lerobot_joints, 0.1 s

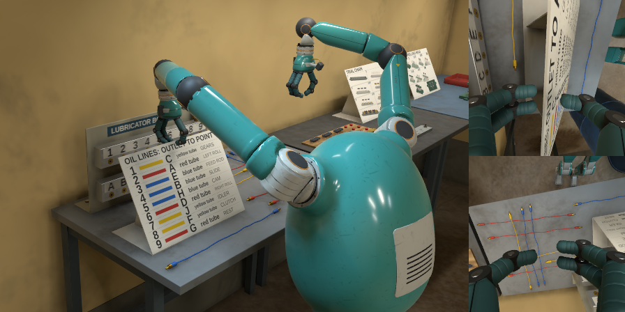R joints 142 74 -106 87 127 -103 -52, 438 -273 376, -5 0 -100, 0 100 0, 24, tips 0 -21 130, 12 20 131, -12 20 131. L joints 128 44 -118 54 138 -94 32, 559 193 255, -17 -1 -99, -98 -13 17, 29, tips 0 25 130, 12 -20 130, -12 -20 130. Torso joints 470. Base. Camera -777 1162 861, 68 -63 -36, -66 -75 5
{"right_j1.pos": 142.3, "right_j2.pos": 74.2, "right_j3.pos": -106.0, "right_j4.pos": 86.7, "right_j5.pos": 127.2, "right_j6.pos": -102.8, "right_j7.pos": -52.4, "right_grip.pos": 19, "right_thumb_x.pos": 0.0, "right_thumb_y.pos": -20.7, "right_thumb_z.pos": 129.7, "right_index_x.pos": 11.5, "right_index_y.pos": 20.0, "right_index_z.pos": 130.9, "right_middle_x.pos": -11.5, "right_middle_y.pos": 20.0, "right_middle_z.pos": 130.9, "left_j1.pos": 127.7, "left_j2.pos": 44.2, "left_j3.pos": -118.4, "left_j4.pos": 54.1, "left_j5.pos": 137.7, "left_j6.pos": -93.5, "left_j7.pos": 32.0, "left_grip.pos": 23, "left_thumb_x.pos": 0.0, "left_thumb_y.pos": 25.4, "left_thumb_z.pos": 129.6, "left_index_x.pos": 11.5, "left_index_y.pos": -20.4, "left_index_z.pos": 130.4, "left_middle_x.pos": -11.5, "left_middle_y.pos": -20.4, "left_middle_z.pos": 130.4, "t1.pos": 470.4, "forward.pos": 0.0, "left.pos": 0.0, "turn_left.pos": 0.0}

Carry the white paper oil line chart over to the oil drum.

{"right_j1.pos": 142.2, "right_j2.pos": 74.2, "right_j3.pos": -106.0, "right_j4.pos": 86.7, "right_j5.pos": 127.1, "right_j6.pos": -102.7, "right_j7.pos": -52.4, "right_grip.pos": 19, "right_thumb_x.pos": 0.0, "right_thumb_y.pos": -20.6, "right_thumb_z.pos": 129.9, "right_index_x.pos": 11.5, "right_index_y.pos": 20.4, "right_index_z.pos": 131.1, "right_middle_x.pos": -11.5, "right_middle_y.pos": 20.4, "right_middle_z.pos": 131.1, "left_j1.pos": 126.6, "left_j2.pos": 46.4, "left_j3.pos": -115.6, "left_j4.pos": 59.2, "left_j5.pos": 135.3, "left_j6.pos": -91.5, "left_j7.pos": 35.0, "left_grip.pos": 20, "left_thumb_x.pos": 0.0, "left_thumb_y.pos": 24.3, "left_thumb_z.pos": 129.6, "left_index_x.pos": 11.5, "left_index_y.pos": -18.7, "left_index_z.pos": 130.5, "left_middle_x.pos": -11.5, "left_middle_y.pos": -18.7, "left_middle_z.pos": 130.5, "t1.pos": 470.4, "forward.pos": -0.1, "left.pos": 0.0, "turn_left.pos": 0.0}
